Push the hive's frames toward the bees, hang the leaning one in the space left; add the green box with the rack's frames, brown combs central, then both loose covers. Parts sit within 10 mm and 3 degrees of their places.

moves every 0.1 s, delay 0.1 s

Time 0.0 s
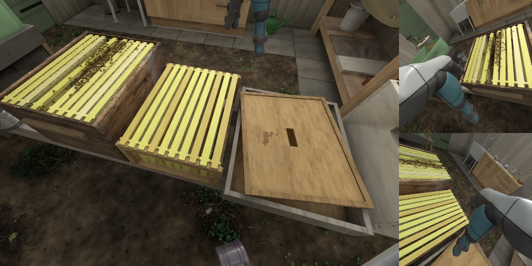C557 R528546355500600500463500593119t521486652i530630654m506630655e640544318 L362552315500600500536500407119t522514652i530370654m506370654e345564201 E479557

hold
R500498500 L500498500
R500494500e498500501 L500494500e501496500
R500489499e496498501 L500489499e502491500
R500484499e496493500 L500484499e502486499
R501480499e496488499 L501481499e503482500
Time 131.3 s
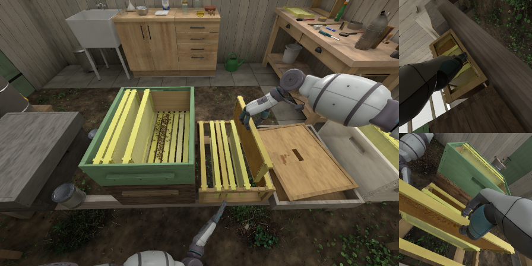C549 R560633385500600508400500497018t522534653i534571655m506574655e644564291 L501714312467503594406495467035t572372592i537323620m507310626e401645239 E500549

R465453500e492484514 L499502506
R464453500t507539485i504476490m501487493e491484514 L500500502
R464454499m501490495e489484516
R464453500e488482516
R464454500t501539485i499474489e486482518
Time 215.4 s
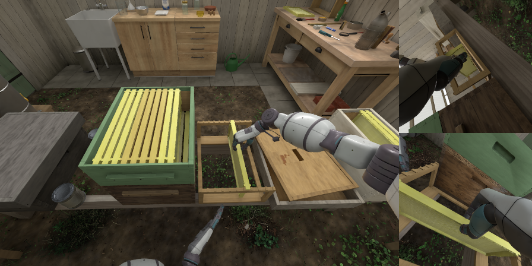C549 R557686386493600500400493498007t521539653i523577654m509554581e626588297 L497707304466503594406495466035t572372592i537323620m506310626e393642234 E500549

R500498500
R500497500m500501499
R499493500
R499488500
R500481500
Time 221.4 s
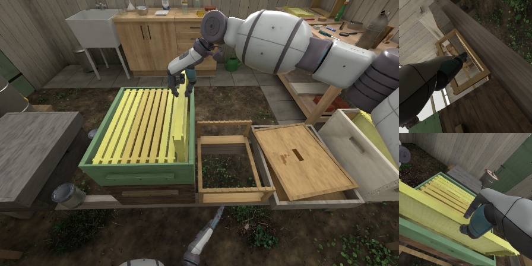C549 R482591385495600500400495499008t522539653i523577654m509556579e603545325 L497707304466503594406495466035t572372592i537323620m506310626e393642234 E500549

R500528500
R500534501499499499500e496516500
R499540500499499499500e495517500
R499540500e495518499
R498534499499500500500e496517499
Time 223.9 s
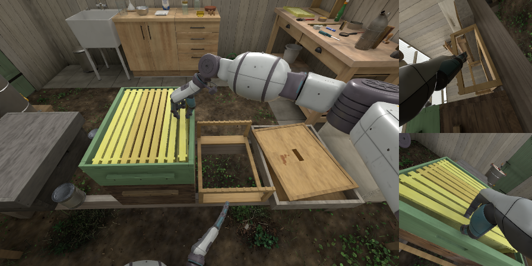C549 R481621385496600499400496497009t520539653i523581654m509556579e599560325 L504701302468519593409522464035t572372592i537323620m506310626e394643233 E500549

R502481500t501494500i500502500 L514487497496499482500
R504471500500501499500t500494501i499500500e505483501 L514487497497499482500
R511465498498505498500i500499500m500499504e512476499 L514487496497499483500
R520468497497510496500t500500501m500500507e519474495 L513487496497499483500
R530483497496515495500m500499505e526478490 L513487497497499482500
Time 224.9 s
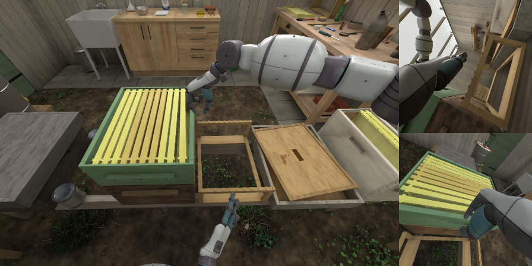C549 R502611383506599489406509532013t521534653i523582655m509553590e615547319 L518689299487546588441568456035t572372592i537323620m506310626e398645231 E500549

R537512496495518493500m500501502e521490487 L513488496497499482500
R537512496495518493500e519491487 L513487497497500482500
R537512496494518494500e518493487 L513487497497500482500
R537513496494518494500m500501501 L512488497497499482500
R537514496495518493500 L513489497497499483500
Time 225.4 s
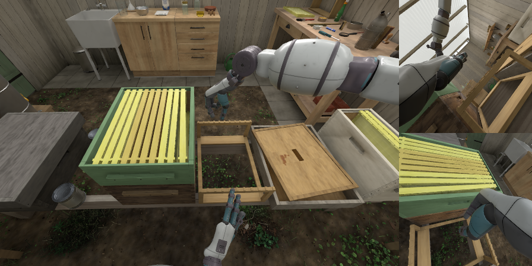C549 R521617380510597476423523559014t521534653i523582655m509554592e626543312 L525683298503552585466581452035t572372592i537323620m506310626e401647231 E500549

R537511496495518493500 L513488498496499483500
R537511496495518493500 L512488499495499482500
R538512496495519493500e514495488 L511488500495499482500e507503500
R537512496495518494500e513494489 L511487504494499483500e507502503
R537513496495518494500 L511488506493500484500
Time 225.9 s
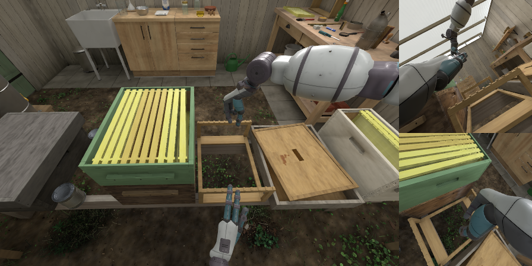C549 R540623378511593464449537578014t521534653i523582655m509555593e634541305 L532676297518556581493583445035t572372592i537323620m506310626e405649229 E500549

R537513496495518493500 L511489508492500484500
R538513495495518493500 L509488509491500484500
R537512496495518493500e510498490 L508488511490501485500
R538513496495518493500e509498491 L508489513489501486500
R538512496495518493500e509498490 L507489515488502486500
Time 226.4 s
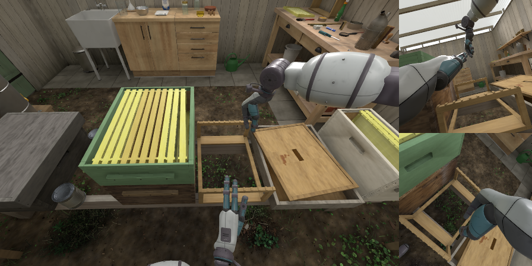C549 R559629375507588452481548586014t521534653i523582655m509555593e640541300 L538671301535561571514572432035t572372592i537323620m506310626e407649230 E500549

R538512496495518494500e508500491 L507489517488502486500
R538512496495518494500e507500492 L506489517488502487500
R538514495494518493500e507502492 L507491516487502487500
R538512495495518493500e506502493 L507490517487502486500
R538512495495518493500e506501493 L506489517488501486500
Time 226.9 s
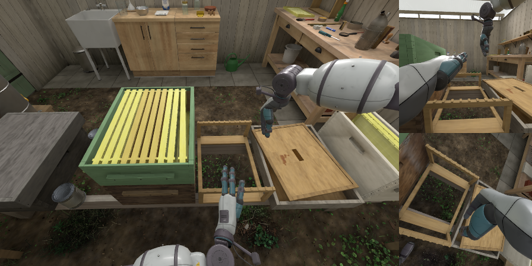C549 R579636372499582443514556581014t521534653i523582655m509555593e644541295 L542666309553564556527550417035t572372592i537323620m506310626e407648234 E500549

R538513495495518493500e505502494 L506490517488501487500
R538512496495518493500e504503495 L506490516488502487500
R539512495495518494500e504503495 L506490517488502487500
R539513495495518494500e503503496 L506491517488502487500
R539513495495518493500e503504496 L507491517488502486500
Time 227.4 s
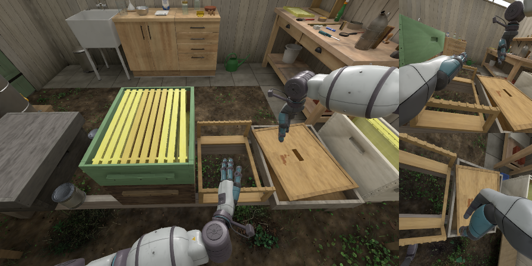C549 R598642370488577438545560566014t521534653i523582655m509555593e647542292 L546661317570560540533523408035t572372592i537323620m506310626e407647240 E500549

R538512495495518493500e501504499 L506491517488501486500
R536512495495517494500 L506492515488501488500
R533509496496515494500 L505491514490501489500
R526509496496511495500 L504494510492502491500e498496512
R518506497497508496500 L502496508495501494500e498496510
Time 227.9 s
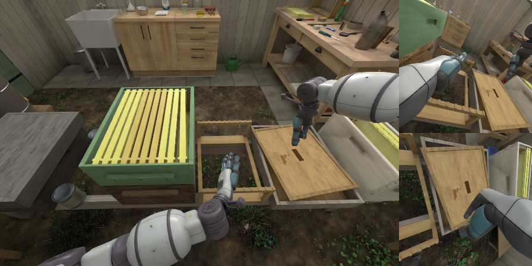C549 R616648367477574437568559544014t521534653i523582655m509555593e648544290 L550656324583549527532497405035t572372592i537323620m506310626e407646246 E500549

R509503499 L501497505497500497500
R503500500500501499500 L500499501499500499500
hold
hold
R499488500i500501499
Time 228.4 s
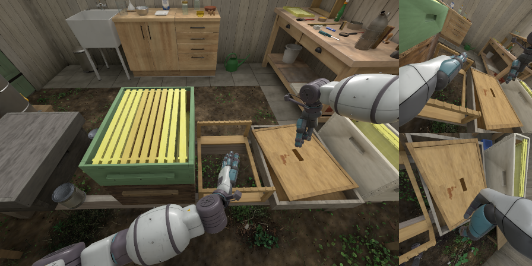C549 R619649367475573437572558539014t521534653i523582655m509555593e648545290 L551655326585547524531492405035t572372592i537323620m506310626e406644248 E500549

R500475500t500496500i499504499
R500459501t500493500i499507500e506482494 L500500500
R500451499t500490500i499510500e507479492
R500444500t500489500i499511500e507478491 L500500500
R499443500t500489500i499511500e506480491
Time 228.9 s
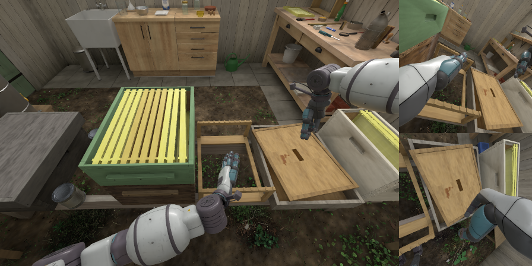C549 R619631367476574437572557540027t521526653i522590655m509555593e650539287 L551655325585547524531492405035t572372592i537323620m506310626e406644248 E500549

R496445500500498501500t500489500i499511500e505481492
R490450499501495502500t500489500i500510500e504483493
R479468498503489504500e504490493
R470486496505485506500e503494495
R466500495505483507500
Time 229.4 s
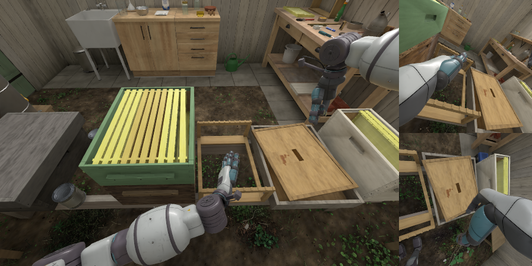C548 R614608366480576438565558549049t521510653i521605655m509555593e653530283 L551655326585547524531492405035t572372592i537323620m506310626e406644249 E500549

R466500496506482507500
R466501495506482507500
R466500495506482507500
R465500495506483507500
R465500495507483507500e502500497
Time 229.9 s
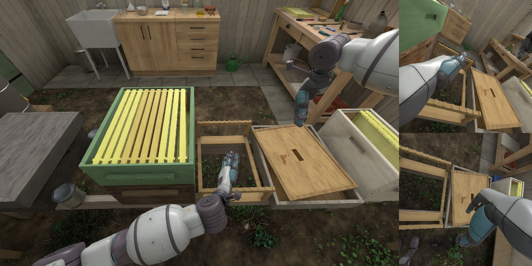C549 R597609364491580441539557572050t521510653i522606655m509555593e655531281 L551655326585547524531492405035t572372592i537323620m506310626e406644248 E500549

R466501494507483507500e502500497
R467500494507482507500e502501497
R467500494506482507500e500503500
R466500495506483508500e500503500
R466500495506483508500
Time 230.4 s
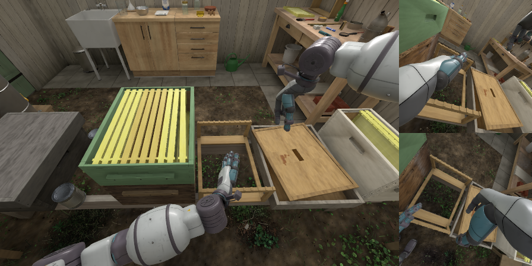C549 R580609361499586449507551586050t521510653i522606655m509555593e655532280 L551655326585547524531492405035t572372592i537323620m506310626e406645248 E500549

R467500495506483507500
R467500494506483507500
R467500494507483507500
R467500494507482507500e498502503
R467500494506482507500e498502504
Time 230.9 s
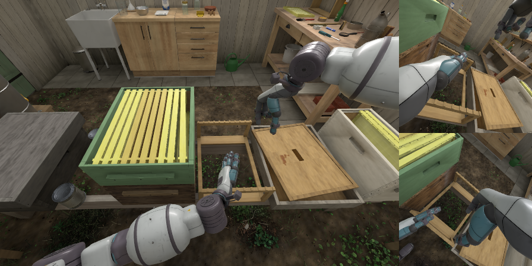C549 R563609359503591460474540588050t521510653i522606655m509555593e654534281 L551655326585547524531492405035t572372592i537323620m506310626e406644248 E500549

R467500495506483507500e497503505
R467501494506483508500e497506505
R467500495507482508500e497505505
R467501494506482507500
R467499494506483507500
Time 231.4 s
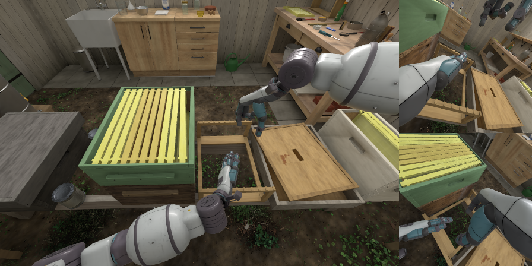C549 R546609356503596472443525578050t521510653i522606655m509555593e652535284 L551655325585547524531492405035t572372592i537323620m506310626e406644248 E500549

R467501494506483507500
R468501494507482507500
R468500495507482507500e491506511
R468500494506483507500e491506511
R468500495506483507500e490507512
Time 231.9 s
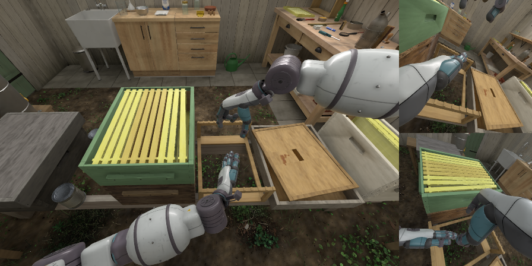C549 R528609354499599483419509558050t521510653i522606655m509555593e648539290 L551655326585547524531492405035t572372592i537323620m506310626e406645248 E500549

R468501494506482507500e490510512
R468501495506482507500e489511513
R468500495506483507500e488512513
R468501494506483507500e486513514
R468500495507482507500e486513514
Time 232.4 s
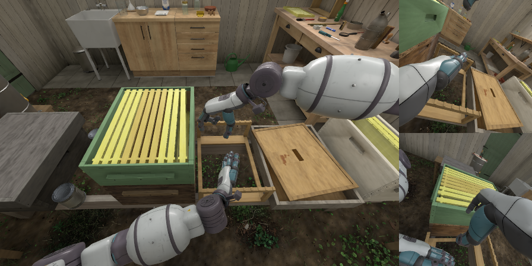C549 R512610351492599493405494531050t521510653i522606655m509555593e642544297 L551655326585547524531492405035t572372592i537323620m506310626e406645248 E500549

R469502495506482507500
R470502495506483507500
R473504496505485506500
R481511497504490504500
R489516498502494502500
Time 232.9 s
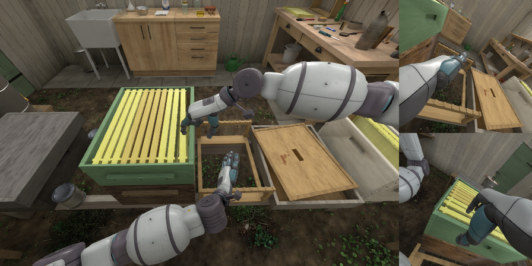C549 R496611349482598500402482501050t521510653i522606655m509555593e634552304 L551655326585547524531492405035t572372592i537323620m506310626e406644248 E500549

R496513499
hold
hold
hold
R500510499e500501500
R501519499e500505499
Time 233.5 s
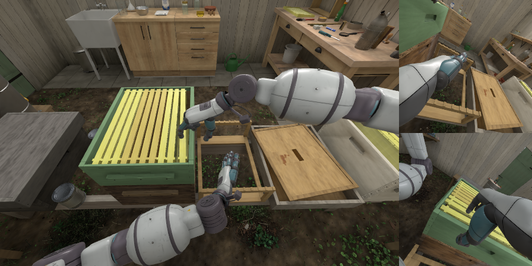C549 R495615349481598500402481497050t521510653i522606655m509555593e632556305 L551655326585547524531492405035t572372592i537323620m506310626e406644248 E500549

R501523498e499509499
R500519499e499509499
R500516499
R500513500
R499515500
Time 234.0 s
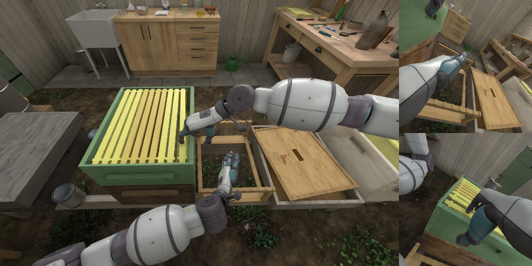C549 R495623348480598500402480497051t521510653i522606655m509555593e632559305 L551655326585547524531492405035t572372592i537323620m506310626e406644248 E500549

R497517500
R494517500
R492516500
R493515500
R496514501i501497501
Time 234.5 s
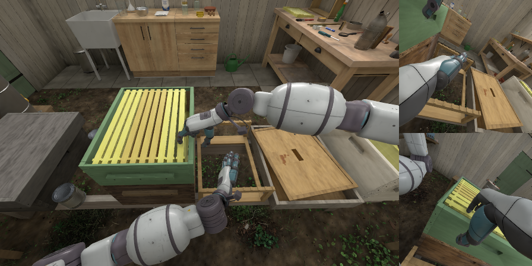C548 R493624349476597500403476497052t521510653i521608654m509555593e631562304 L550655326585547524531492405035t572372592i537323620m506310626e405645249 E500549

R498508501i501496501
R498501500
R498495500i501494501e495485508
R499488500i501494501e497484506
R500478500e500483504
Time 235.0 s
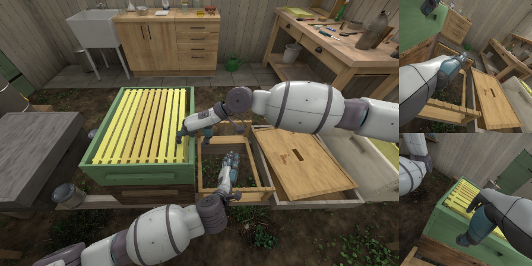C549 R492623348478598500402478497051t521509653i521607655m509555593e631561305 L551655325585547524531492405035t572372592i537323620m506310626e406644248 E500549

R501471500i500501500e501483503
R501471500e502484502
R500476501e502487501
R499487500
hold
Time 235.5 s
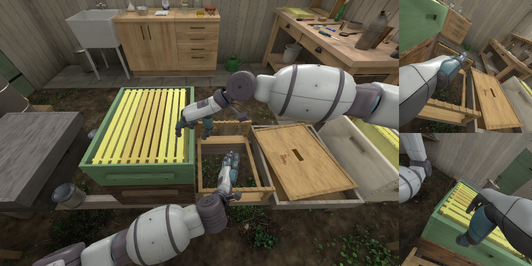C549 R492611348481598500402481497050t521509653i522605655m509555593e631553306 L551655326585547524531492405035t572372592i537323620m506310626e406644248 E500549

R500500500
hold
hold
hold
R512499500t500503500i500499500
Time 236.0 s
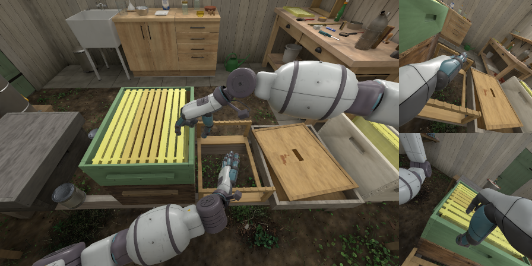C549 R492609348481598500402481497050t521509653i522605655m509555593e631552306 L551655326585547524531492405035t572372592i537323620m506310626e406644248 E500549

R525498501t500506500i500495500
R541497501500501500500t500509500i500492500e527498475
R549497501499503499500t500500499i500501500e531495470
R553500503497508497500t501510499i501492499m500500498e532491467
R550504505495512496500t500499500i500498499m499500500e528490469
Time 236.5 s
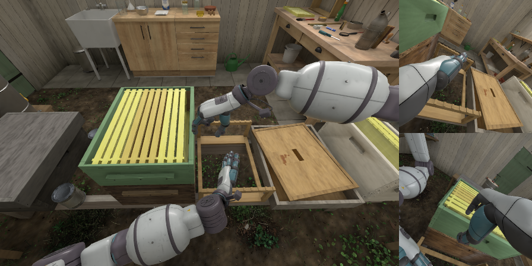C549 R509608349482598500402482500042t522515653i522601655m509555593e641551297 L551655325585547524531492405035t572372592i537323620m506310626e406644248 E500549

R542508505494516494500t500503500i500496499
R533510505493517493500t500504500i500496500m500500501
R527510505493518493500t501518498i502483498m501500497
R526511505493518493500t500501500i500499500m501500500
R527512505494518493500t499496501m500500501
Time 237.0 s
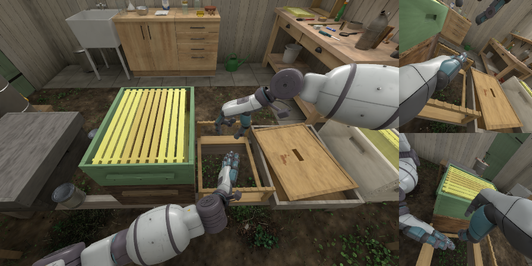C549 R529612351491599493405493530022t522528652i523586653m509555591e651547286 L551655326585547524531492405035t572372592i537323620m506310626e406644248 E500549

R527511506494518493500
R527511506494518493500e507491491
R527511506494518493500
R527511506494518493500
R527511505494518493500
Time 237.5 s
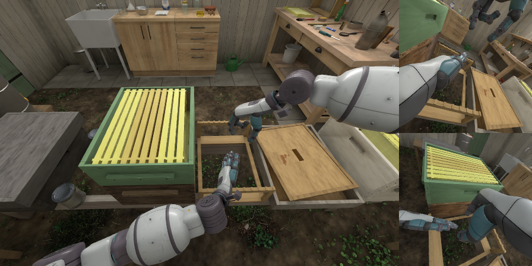C549 R543618354498599483419509559033t521521654i522594654m509555593e655544281 L551655326585547524531492405035t572372592i537323620m506310626e406644248 E500549

R527511505494518493500
R527511505493517493500
R527512506493517493500
R528512506494518493500e502496497
R528511506494518493500e501497498
